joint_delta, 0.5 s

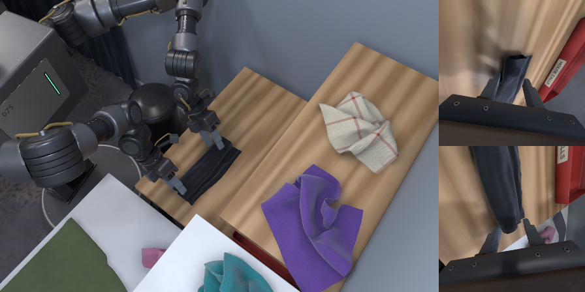R joints 114 -14 -120 100 -71 -12 -56, 544 15 836, 56 -11 -82, 81 -16 57, 48. L joints 105 40 -113 118 -51 -24 60, 579 196 837, 53 -23 -81, 81 -15 57, 48. Torso joints 589. Base. Camera 858 -269 1842, -23 41 -88, 90 44 -3

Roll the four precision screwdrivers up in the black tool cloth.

R509517530513507553492497 L528493498513455563543497 B500500500
